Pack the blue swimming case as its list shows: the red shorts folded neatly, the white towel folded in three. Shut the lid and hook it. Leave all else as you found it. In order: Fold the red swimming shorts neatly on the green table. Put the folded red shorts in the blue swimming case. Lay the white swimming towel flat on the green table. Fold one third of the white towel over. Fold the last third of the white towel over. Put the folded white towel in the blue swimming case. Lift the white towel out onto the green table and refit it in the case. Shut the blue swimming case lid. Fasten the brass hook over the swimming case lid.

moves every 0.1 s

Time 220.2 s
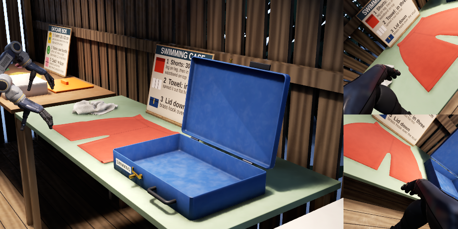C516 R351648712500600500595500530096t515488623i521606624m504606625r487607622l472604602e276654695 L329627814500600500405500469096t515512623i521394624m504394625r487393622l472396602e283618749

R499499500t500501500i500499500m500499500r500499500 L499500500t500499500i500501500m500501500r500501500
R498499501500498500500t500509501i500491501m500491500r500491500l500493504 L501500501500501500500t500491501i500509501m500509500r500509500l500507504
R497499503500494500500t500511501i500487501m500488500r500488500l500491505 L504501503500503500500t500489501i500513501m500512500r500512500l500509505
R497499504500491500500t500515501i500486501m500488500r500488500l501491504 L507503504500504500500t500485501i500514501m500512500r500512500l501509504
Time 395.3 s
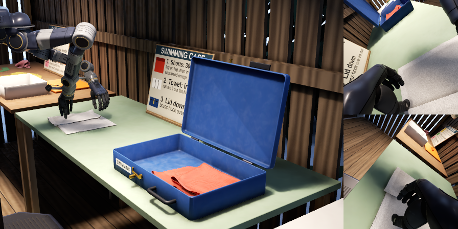C516 R360660801500600500455500589036t515521624i521572625m504573625r487573622l472575609e404552736 L398661836500600500433500574036t515479624i521428625m504427625r487427622l472425609e314590888

R502499493501501500500m500506500e498499491 L505499491500497500500i500494500m500494500
R504499492e497498488 L506499490500497500500
R505500492500502500500e497499490 L506500489500498500500
R506501491500502499500e497501488 L507500489500497500500
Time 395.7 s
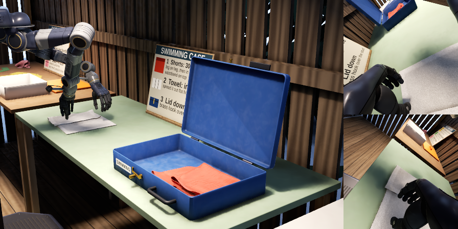C516 R363660798500600501457499590046t515516624i521577625m504577625r487578622l472580609e403552731 L402661831500600500430500571046t515484624i521423625m504423626r487422622l472421609e317589885

R504501491501501500500e490515468 L507500489501497500500e506500494
R503500492e486520461 L507500489501497500500e510498491
R502499490501500502500e481522455 L508499489500497500500e512496489
R503500484502500502500 L511501484500495500500
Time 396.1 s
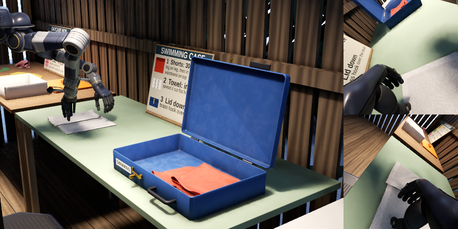C516 R365661793500600501459499591046t515516624i521577625m504577625r487578622l472580609e399557719 L406661826499600500426499567046t515484624i521423625m504423626r487422622l472421609e322588881

R505502482503501502500 L514502478501494500500
R507503483503502501500 L515503477501494501500
R507505485 L514504479501494501500
R506506488501501500500 L512505483501495500500
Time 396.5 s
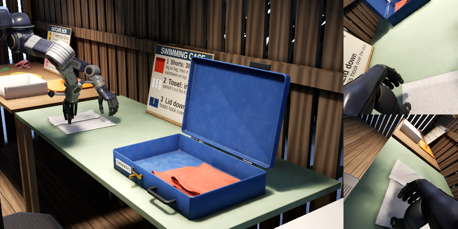C516 R369663786498600505461495592046t515516624i521577625m504577625r487578622l472580609e386567700 L413663817497600502420497560046t515484624i521423625m504423626r487422622l472421609e329588871

R505508491502501501500 L510507487500496500500
R503512493502500501500 L507512489500496500500
R502516494 L505516490500497500500
R501518496501500500500e491518498 L504517492500498500500
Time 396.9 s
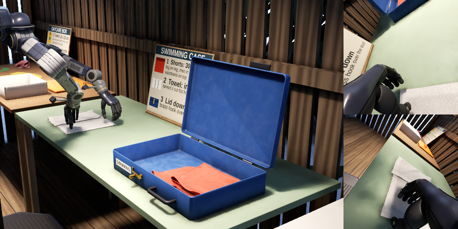C516 R370669783497600508462492592046t515516624i521577625m504577625r487578622l472580609e378575694 L417669812497600502417496556046t515484624i521423625m504423626r487422622l472421609e333590862

R500517497e491518499 L502517495501498500500
R499510499501500500500e495511500 L501510498
hold
hold
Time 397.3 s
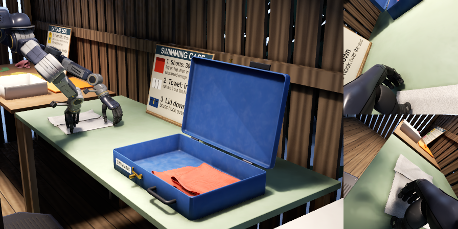C516 R371673783497600509462490592046t515516624i521577625m504577625r487578622l472580609e375580694 L418673811496600503416496555046t515484624i521423625m504423626r487422622l472421609e334592857

hold
R499501500 L498500501
R499502500 L498502500
R499503500 L497503500
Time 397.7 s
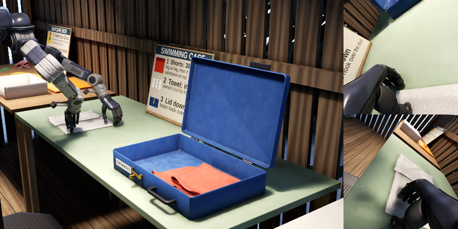C516 R371674783497600509462490592046t515516624i521577625m504577625r487578622l472580609e375580694 L417674811497600503416496555046t515484624i521423625m504423626r487422622l472421609e333592857

R499504500 L497503500
R499505500 L497504501
R498504500 L497504501
R498503500 L498503500
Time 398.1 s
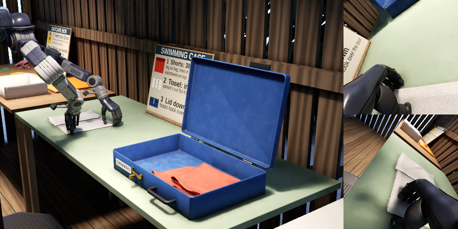C516 R371676783497600509462490592046t515516624i521577625m504577625r487578622l472580609e374582694 L417676811497600503416496555046t515484624i521423625m504423626r487422622l472421609e333593857

R499503500 L498502500
hold
hold
R499503501t500503500i500497500m500497500r500497500l500497500 L498501501t500497500i500503500m500503500r500503500l500503500
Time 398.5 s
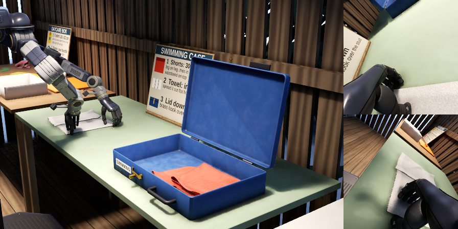C516 R371676783497600509462491592046t515516624i521577625m504577625r487578622l472580609e375582694 L417676811497600503416496555046t515484624i521423625m504423625r487422622l472421609e333594856

Rt500506500m500498500r500495500l500494500 Lt500493500m500502500r500506500l500505500
R499503501501500501500t501516498i500493499m500496499l500495500 Lt501484498i500507499m500504499l500505500
Rt501519497i500492499m500496499r500496499l500496500 L497501501500500501500t502475494i500512498m500506498r500505500l500504500
R498503502502500500500t502526494i499489498m500494499r500497500l500497500 Lt503472492i500515497m500509498r500504500l500504500
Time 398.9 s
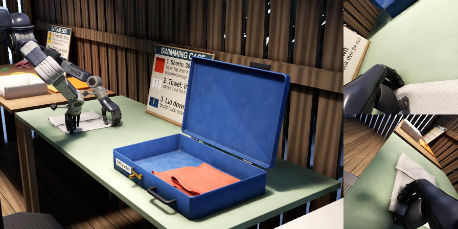C516 R371676783496600509462490592025t516531622i521569625m504573624r487572622l472574609e375583694 L416677811496600503417495555021t516466622i521432624m504428624r487429622l472426609e333594856

Rt502523493i499487497m500492498r500495500l500496500 L498500501t502479493i500513498m500508499r500505500l500505500
Rt502517494i500488497m500492498r500494500l500495500 L498499501t501487496i500509498m500507499r500506500l500506500
R498500500t501510497i500490498m500493499r500494500l500494500 Lt500492497i499508498m500506499r500506500l500506500
R498500501501500501500t501508498i500491498m500494500r500495500l500494500 L498499501501500501500t500492497i499508498m500505499r500505500l500505500e502496497
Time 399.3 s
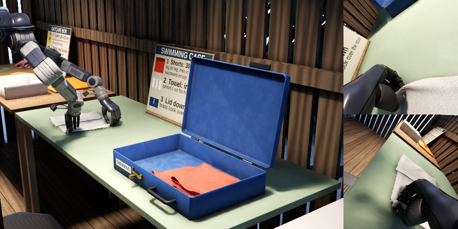C516 R370677783496599510462489592003t517545619i521561623m504565623r487566622l472568609e373584694 L416677812496600503416495555002t517455619i521438623m504437623r487435622l472433609e333594857

Rt500509497i500491498m500495500r500496500 Lt500491497i499510498m500505500r500504500l500504500e502496497
Rt501510496i500490497m500494499r500496500l501496500 L498499501t501490496r500503500l500503500
Rt501511496i500488497m501494499r500496500l501496500 Lt501489496i500511497m500504500r500503500l500503500
R498501501t501512495m501494498r500496500 L497500501t501488495i500512496m500504499r500504500l500503500
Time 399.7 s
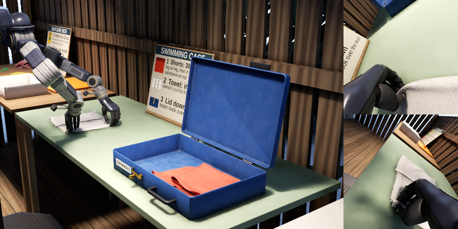C516 R370677783495599511462488592002t517545620i521561624m504562624r487561622l473562609e372585694 L416677812495600503417494555000t517454620i520438624m504440624r487439622l472437609e333593856

R498501501501500500500i499488496m500494498l500497500 Lt501487495i500513496m500505499l500503500
Rt500514494i499487496m500493498r500497500l500498500 Li500514496r500503500l500503500
Rl500498500 L497500501501500501500t501487494
R499501501t501514494 Lt501486493i499515495m500505498r500502500l500502500
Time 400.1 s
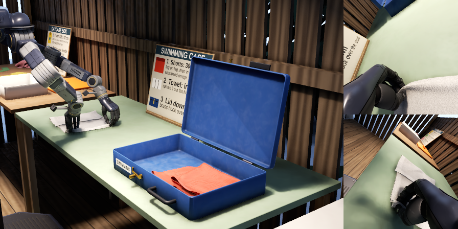C516 R370676784495599512462487592001t517545620i521560625m504561624r487558622l473560609e371585693 L416676812494600504416493555000t518454620i521439625m504442624r487443622l472441609e333593857

R499501501500500500500t501515493i500486495m500493497r500498499l500498500 Lt500485493i499515495
R499502501m500493498 L498501501l501502500
Lr500501500
R499501501500500500500r501498500 Lt501484493i499516495m501505499r500501500
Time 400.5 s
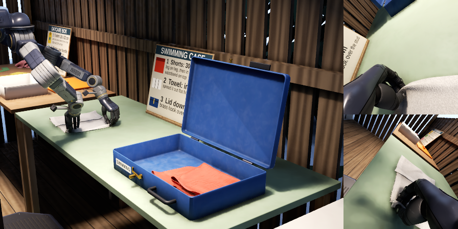C516 R370676784495599513462486592001t517544620i521560625m504560625r487557622l473558609e371586693 L415676812494600504417493555000t517454620i521439625m504442624r487444622l473443609e333593857

Rt501516493i499486495
R499502500 Lr500501500l500501500
Ri499485495m501493497 Lt501483492i500517494m500506498r500502500
Rl500499500 L498502502l500502500
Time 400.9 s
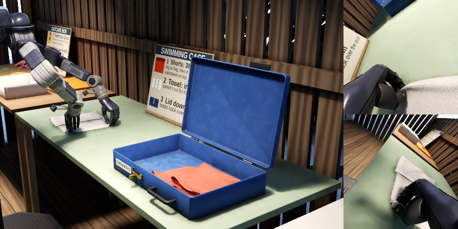C516 R370676784494599513462486591001t517544621i521560625m504560625r488556622l473558609e371586693 L415676812494600504417493555000t518455621i521439626m504443625r487446622l473444609e333593857

Rr500498500 Lt501482492
Lm500506497
R499500501t501517492 L497500501r500501500
R499495501 L497495501t500482491i498518493l500501500
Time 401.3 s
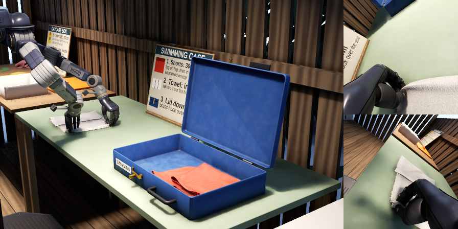C516 R370676784494599513462486591001t517544621i521560625m504560625r488555622l472557609e371586693 L415676812494600504417493555000t518454621i522439626m504444624r487447622l473445609e333593857

R498490503499500499500 L497490502
R497486504498500498500i499484494m500493497 L497486503499500499500
R495485505l500499500e517481505 L496484504
R494484506498500499500e520479508 L495484506498500498500
